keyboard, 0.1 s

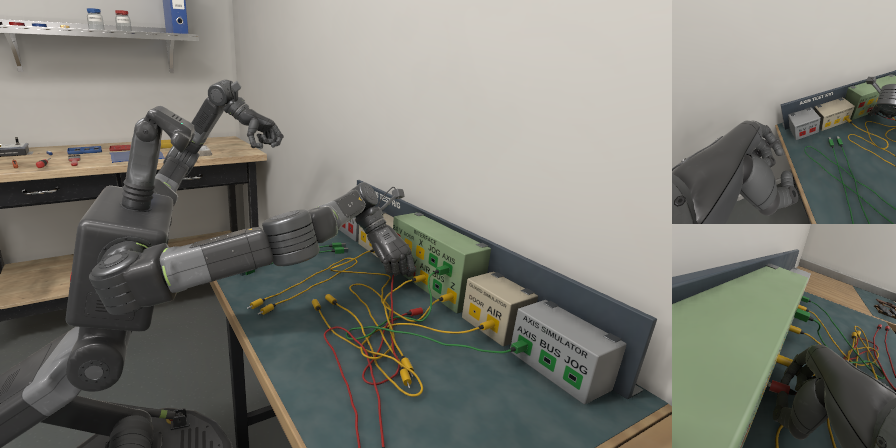R 187 502 982, 32 94 15, 43 -1 -90, 3, tips 16 32 107, 19 55 110, 7 45 63, -10 43 56, -22 42 50. L -209 260 1343, 22 88 -43, -90 0 -44, 13, tips 17 -27 106, 17 -67 108, 6 -44 74, -10 -40 66, -21 -39 59. Base. Camera 531, 1 35 94, 100 -2 0

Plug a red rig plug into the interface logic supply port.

R> d1 w1 e1 x3 thumb 2 7 -5 index 2 -5 -7 little 0 0 1 L> x1
